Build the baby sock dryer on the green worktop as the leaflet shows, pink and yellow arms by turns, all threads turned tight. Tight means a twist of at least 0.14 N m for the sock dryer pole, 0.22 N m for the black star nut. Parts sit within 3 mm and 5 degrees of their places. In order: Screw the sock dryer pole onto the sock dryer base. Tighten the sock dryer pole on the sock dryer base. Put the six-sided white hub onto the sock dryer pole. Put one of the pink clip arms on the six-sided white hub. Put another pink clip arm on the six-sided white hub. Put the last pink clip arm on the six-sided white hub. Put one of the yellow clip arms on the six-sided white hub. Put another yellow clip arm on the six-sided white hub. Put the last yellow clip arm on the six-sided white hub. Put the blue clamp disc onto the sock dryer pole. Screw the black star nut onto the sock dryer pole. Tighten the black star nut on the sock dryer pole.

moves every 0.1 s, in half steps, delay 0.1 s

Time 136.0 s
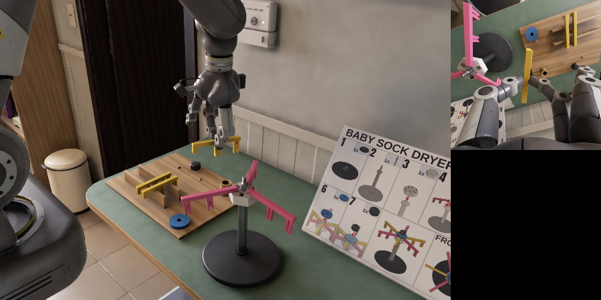C528 R497595448497600507460492591006t500484675i530606671m500513677r470607671e443470384

R597482425500514500500e524506489
R596498427500514500500
R587512434499514498500
R565534451498510499500
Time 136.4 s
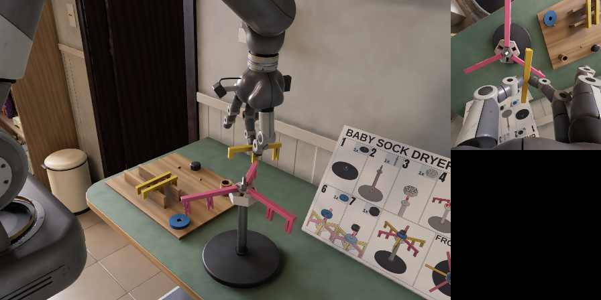C528 R518591431497600507471492595006t500484675i530606671m500513677r470607671e449471381

R537550471498506499500
R516546489499504498500
R503530497
R498514499
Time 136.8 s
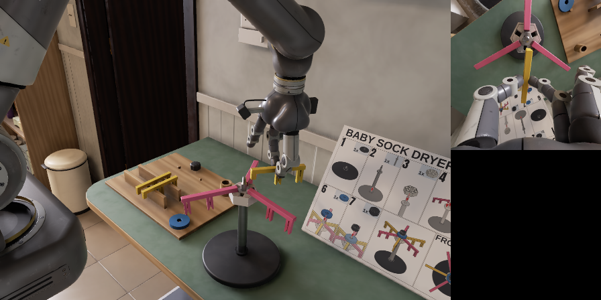C528 R528600423498600507477493597006t500484675i530606671m500513677r470607671e457475383

hold
hold
R500500500
Ri500503498m500480492r500503498
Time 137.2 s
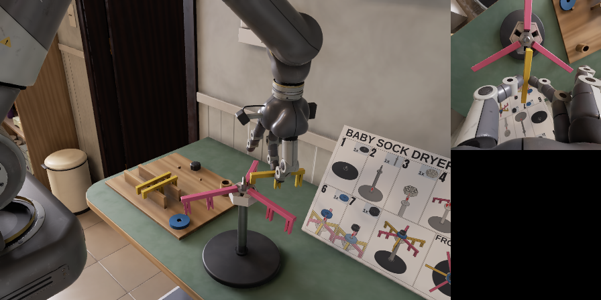C528 R528602423498600507477493597006t500484675i530606671m500513677r470607671e457475383

hold
Rr500503498
Ri500503498r500503498
Ri500503498r500503498
Ri500503498r500503498
Ri500503498r500503498
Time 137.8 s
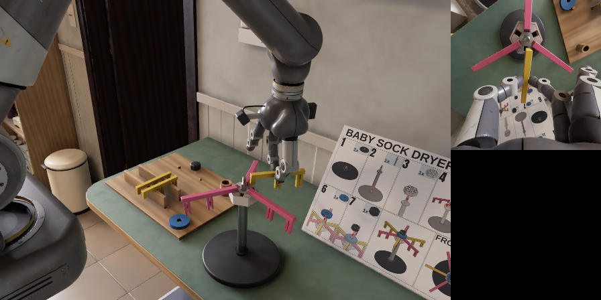C528 R528602423498600507477493597006t500484675i530610669m500513678r470612667e457475383

hold
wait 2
R500506500500494500500
R500512500500490500500
R499508498500492500500
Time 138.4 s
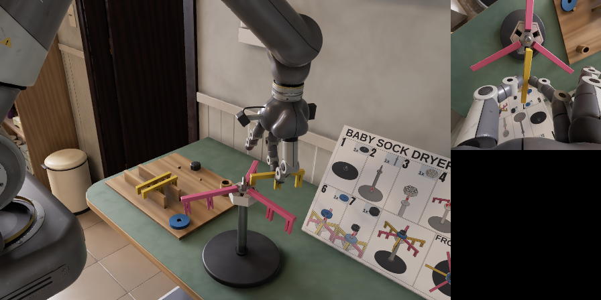C528 R528603423498600507474493596006t500484676i530612668m500513678r470613667e458475383

hold
hold
hold
R501502502
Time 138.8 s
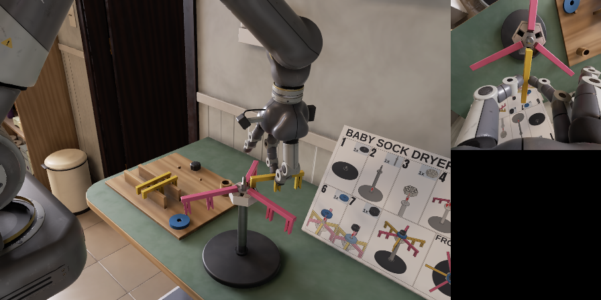C528 R528603423498600507472493596006t500484676i530612668m500513678r470613667e458476383

R501504502498500501500
R501508502
R500510500
R500512500
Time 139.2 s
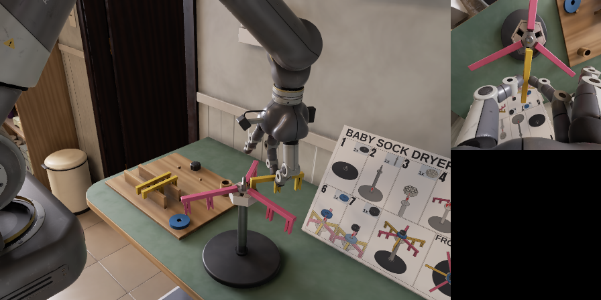C528 R528605423498600506472494596006t500484676i530612668m500513678r470613667e459476384

R500512500
R500510500
R500510500
hold
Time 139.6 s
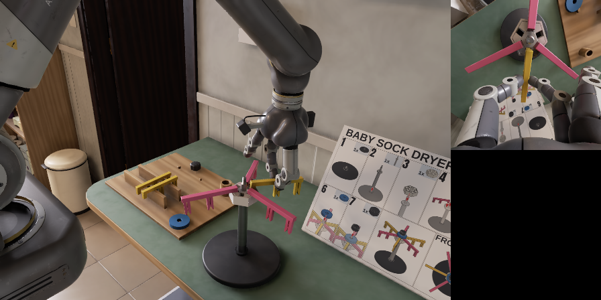C528 R528607423498600506472494596006t500484676i530612668m500513678r470613667e460477385

R500504500
hold
hold
hold
Rt500506497i500502499m500490496r500502499
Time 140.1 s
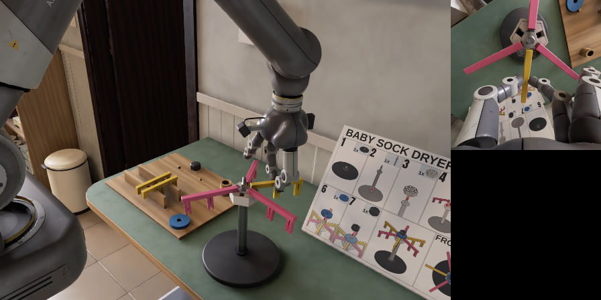C528 R528608423498600506472494596006t500484676i530612668m500513678r470613667e460478385

R500500500500502500500t500499500i500501500m500499500r500501500
Rt500498500i500499500m500501500
Rt500498500i500499500m500503500r500499501
Rt500497500m500504500r500499501
Rt500496500i500501500m500504500
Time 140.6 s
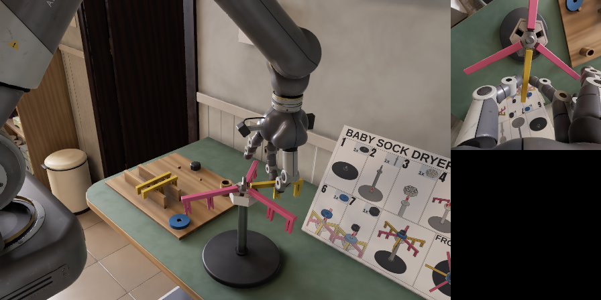C528 R528608423498600506472494596011t500481676i530610668m500516678r470614666e460478385

Rt500497500i500503498r500502499
R500494500t500501500i500508494m500500499r500507495
R498472501t500501500i500507494m500499500
R490450507500498500500i500507495r500508493
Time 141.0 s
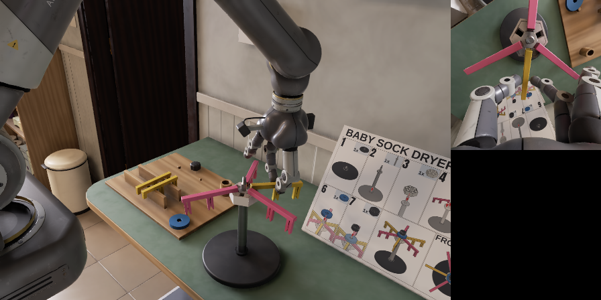C528 R528608423498600506473494596017t500479676i530612667m500519678r470615666e460478385

R460446528500494500500
R427458552500488500500i500505496
R409488567500484500500i500506494r500505496
R404516571500484500500i500506494r500503497
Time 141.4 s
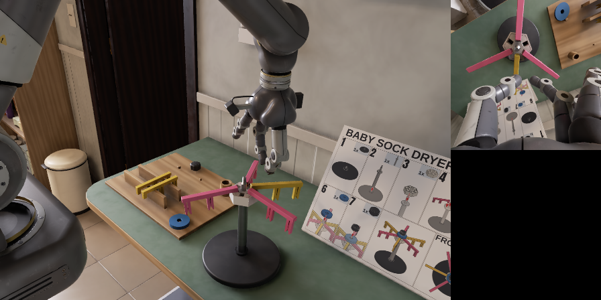C528 R520597430498600506468493594015t500480676i530618663m500518678r470619662e452472382

R407534570500484500500r500505496
R409542567500484500500r500505496
R406548566501482502500r500505496
R409550567501482502500r500504496e486516546
